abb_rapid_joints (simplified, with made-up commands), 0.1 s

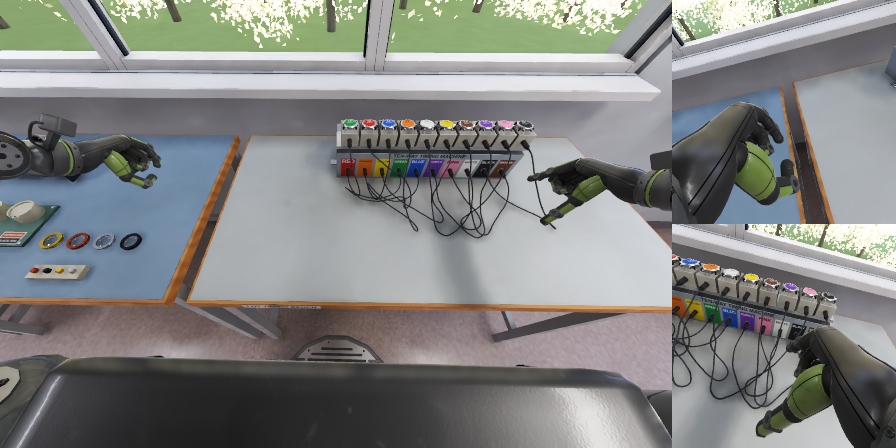R joints 89 102 -89 112 98 -42 24, 420 -427 191, 15 41 -90, 98 -17 8, 70, tips 15 -12 123, 15 101 125, 6 44 74, -10 40 66, -21 39 59. L joints 53 93 -55 106 95 -41 30, 468 415 193, 15 -40 -90, -98 -18 -8, 13, tips 17 -27 107, 17 -67 108, 6 -44 74, -10 -40 66, -21 -39 59. Torso joints 445. Base. Head 1 56. Camera 92 1 552, 57 1 -82, 2 -100 0
T_ROB_R: MoveAbsJ [88.8,101.9,-89.2,111.9,98.3,-42.1,23.8], v10, fine, tool0;
T_ROB_R: g_MoveTo 69.5;
T_ROB_R: Set_thumb [14.9,-12.0,123.1];
T_ROB_R: Set_index [15.1,101.4,125.1];
T_ROB_R: Set_middle [6.0,43.7,74.3];
T_ROB_R: Set_ring [-9.7,40.0,65.9];
T_ROB_R: Set_little [-21.3,38.8,59.3];
T_ROB_L: MoveAbsJ [53.3,93.3,-54.5,106.3,94.9,-40.8,30.0], v10, fine, tool0;
T_ROB_L: g_MoveTo 12.8;
T_ROB_L: Set_thumb [17.3,-27.3,106.5];
T_ROB_L: Set_index [17.3,-66.6,107.6];
T_ROB_L: Set_middle [6.2,-43.5,74.0];
T_ROB_L: Set_ring [-9.8,-40.3,65.7];
T_ROB_L: Set_little [-21.0,-39.1,59.4];
Set_torso [444.7];
Set_base [0.0,0.0,0.0];
Set_head [1.2,55.6];

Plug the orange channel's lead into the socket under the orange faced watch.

Stop;
